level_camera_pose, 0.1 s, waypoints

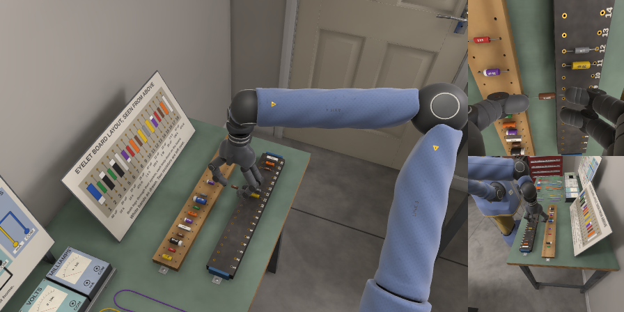R -7 1019 779, -9 98 -19, 87 -2 -50, 42, tips 0 -34 159, 15 33 160, -15 30 160. Base. Camera 1945, 0 75 67, 100 0 0
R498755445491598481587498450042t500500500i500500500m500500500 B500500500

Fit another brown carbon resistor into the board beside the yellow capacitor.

R510758440493598481587497450027t500503499i500497499 B500501500
